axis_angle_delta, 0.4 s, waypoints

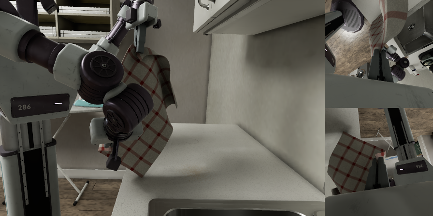R 438 63 154, -75 26 -61, -34 -94 2, 2. L 403 198 397, 14 -19 -97, 98 -11 16, 3. Camera 920 -232 376, -68 71 -21, 72 69 3

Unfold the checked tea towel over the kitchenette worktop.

right position: -1.2 -1.4 2.7; rotation: -0.37 -0.44 -0.82 9.7; gripper: 0.0
left position: -3.9 2.6 -0.5; rotation: -0.06 0.47 0.88 17.5; gripper: 0.0
